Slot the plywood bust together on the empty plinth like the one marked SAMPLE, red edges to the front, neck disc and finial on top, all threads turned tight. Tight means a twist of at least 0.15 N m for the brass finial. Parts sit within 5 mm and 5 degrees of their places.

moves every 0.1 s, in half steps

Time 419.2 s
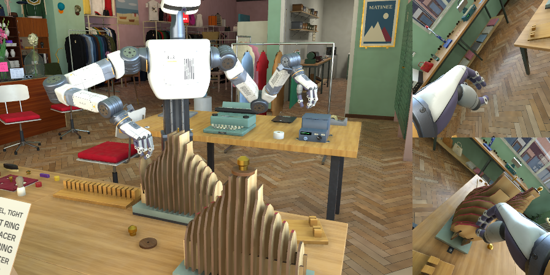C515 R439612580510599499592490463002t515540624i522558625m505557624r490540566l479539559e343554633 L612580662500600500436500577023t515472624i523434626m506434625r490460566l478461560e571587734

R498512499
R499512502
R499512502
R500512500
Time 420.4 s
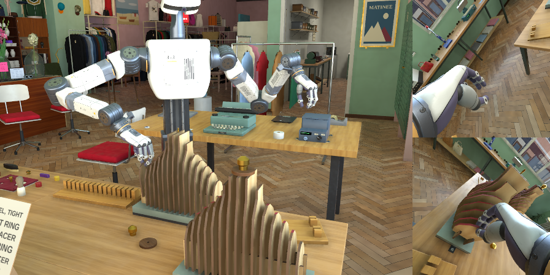C515 R438618580510599498592490463002t514540624i522558625m505557624r490540566l479539559e344556633 L612580662500600500436500577023t515472624i523434626m506434625r490460566l478461560e571587734

Rt501508498m500498499
Rt501509497
Rt501510497
hold
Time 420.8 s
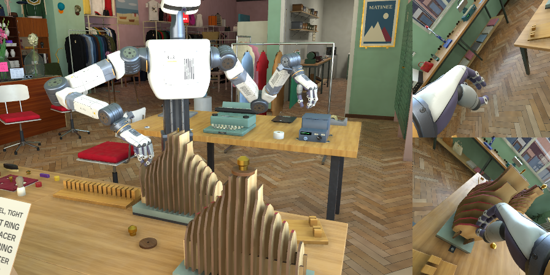C515 R438618580510599498592490463002t515541624i522558625m505557624r490540566l479539559e344556633 L612580662500600500436500577023t515472624i523434626m506434625r490460566l478461560e571587734

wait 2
R500502500498500495500
R499502502495500488500
R496504503491500482500
R497506505488500476500
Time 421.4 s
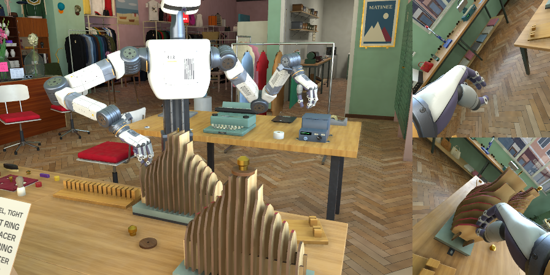C515 R438619580517598495591483463002t515541624i522558625m505558624r490540566l479539559e343556635 L612580662500600500436500577023t515472624i523434626m506434625r490460566l478461560e571587734

R497508505486500470500
R496508504484502470500
R496508503486502470500
R496508503487502473500
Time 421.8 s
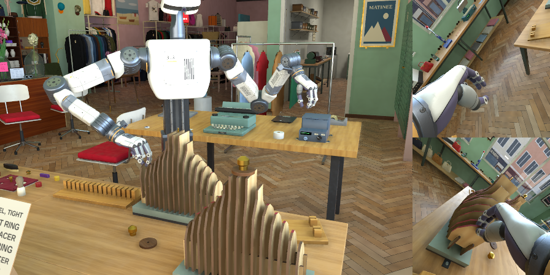C515 R438620581536592486585461466002t515541624i522559625m505559625r490540566l479539559e340557642 L612580662500600500436500577023t515472624i523434626m506434625r490460566l478461560e571587734

R499510502490500479500
R499512502493500487500
R500512500495500493500
R502512501m500496498
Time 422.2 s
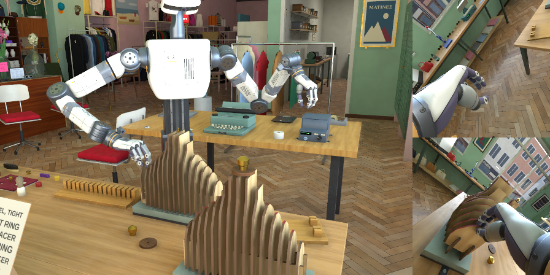C515 R438622581545587481581451468003t515542624i522560625m504559625r490540566l479539559e340565649 L612579662500600500436500577023t515472624i523434626m506434625r490460566l478461560e571587734

R502512501i500496499
R503512499t501505499
R501514498
R500514500
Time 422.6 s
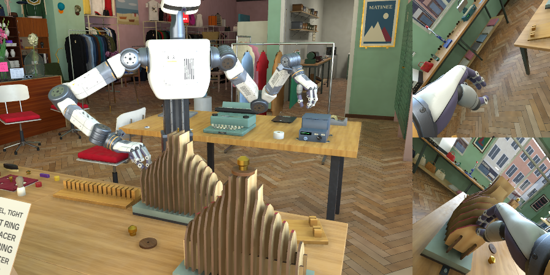C515 R438624581546587480580450468003t515542624i523560626m504559625r490540566l479539559e341567650 L612579662500600500436500577023t515472624i523434626m506434625r490460566l478461560e571587734

R500516500t500505498
R502518501
hold
R500498500
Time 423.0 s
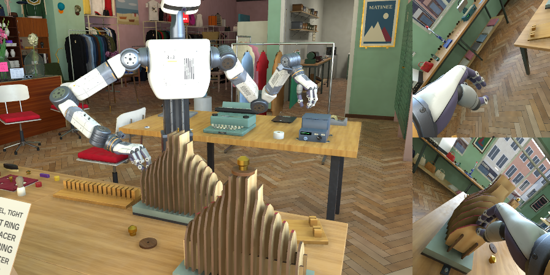C515 R438626581546586479580449468003t515542624i523561626m504560625r490540566l479539559e342569650 L612579662500600500436500577023t515472624i523434626m506434625r490460566l478461560e571587734

hold
hold
Rm500498499
hold
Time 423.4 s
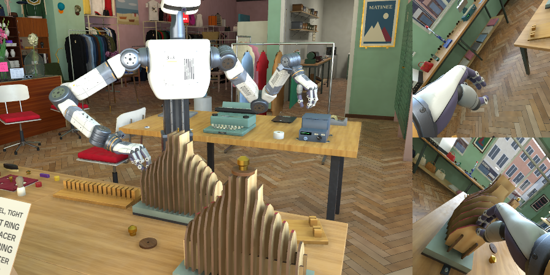C515 R438625581546587480580450468003t515542624i523560626m504559625r490540566l479539559e342568650 L612580662500600500436500577023t515472624i523434626m506434625r490460566l478461560e571587734

hold
Rt500504499i500496499
R499496502t500502500i500498500m500499500
R497488501t500499500i500501500m500501500
R497480501t500497500i500503500m500503500
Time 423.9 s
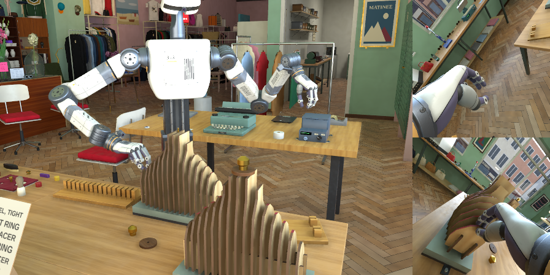C515 R438624581546587480580450468005t514541624i523561626m504560626r490540566l479539559e341567650 L612580662500600500436500577023t515472624i523434626m506434625r490460566l478461560e571587734

R497466501
R499454502i500501500
R500442500t500496500i500498500m501499500
R501430498502500501500t500496500i500497500m501497500
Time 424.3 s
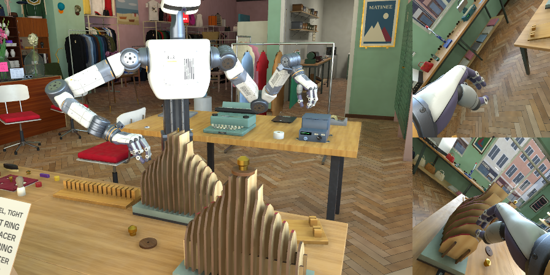C515 R438614581546587480580450468010t514537624i523562626m505562626r490540566l479539559e338561649 L612580662500600500436500577023t515472624i523434626m506434625r490460566l478461560e571587734

R501418498504500504500t501496500
R502406496504500509500i501499499m501499499
R505398494506498514500
R504396491509498518500t500499500m501501500
